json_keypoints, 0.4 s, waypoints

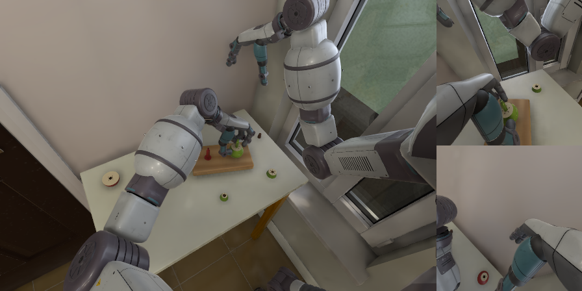R 593 -360 278, 0 0 -100, 100 0 0, 119, tips 21 -14 152, 30 130 154, 6 130 155. L 489 -230 61, -27 9 -96, 17 98 5, 30, tips 24 -23 133, 25 -93 135, 9 -54 90. Camera 229 197 723, 38 -47 -79, -72 -69 6
{"right": {"points": [592.7, -360.3, 398.0, 523.1, -360.3, 278.0, 662.1, -360.3, 278.0], "thumb": [21.3, -13.5, 151.9], "index": [30.0, 129.5, 153.6], "middle": [5.7, 130.2, 154.5]}, "left": {"points": [521.2, -241.2, 176.1, 492.8, -205.5, 62.3, 484.4, -254.6, 60.0], "thumb": [24.2, -23.4, 133.2], "index": [24.9, -92.9, 135.1], "middle": [8.7, -54.4, 90.3]}}

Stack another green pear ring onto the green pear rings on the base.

{"right": {"points": [592.7, -360.3, 398.0, 523.2, -360.3, 278.0, 662.2, -360.3, 278.0]}, "left": {"points": [521.2, -240.9, 179.4, 492.5, -205.5, 65.6, 484.6, -254.7, 63.2], "thumb": [24.3, -23.3, 133.1], "index": [24.9, -93.0, 135.0], "middle": [8.7, -54.2, 91.7]}}
